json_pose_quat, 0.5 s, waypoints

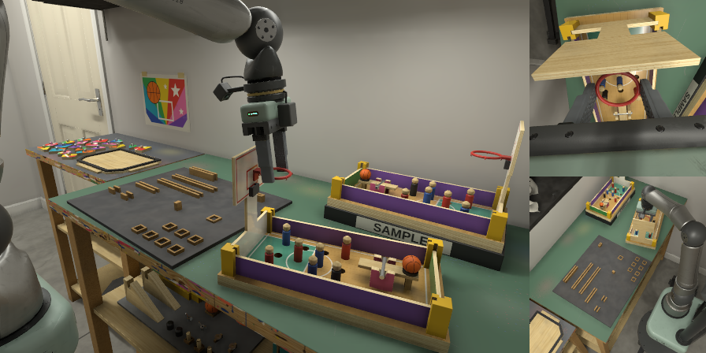R 410 -312 1043, 4 -14 -99, 98 22 1, 56. Base. Camera -37 -621 1221, 76 56 -33, 60 -80 1
{"arm": {"position": [0.410, -0.312, 1.043], "rotation": [0.058, 0.624, 0.779, -0.042], "gripper": 0.056}, "base": [0.000, 0.000, 0.000]}

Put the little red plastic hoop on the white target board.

{"arm": {"position": [0.410, -0.309, 1.040], "rotation": [0.058, 0.622, 0.780, -0.041], "gripper": 0.046}}
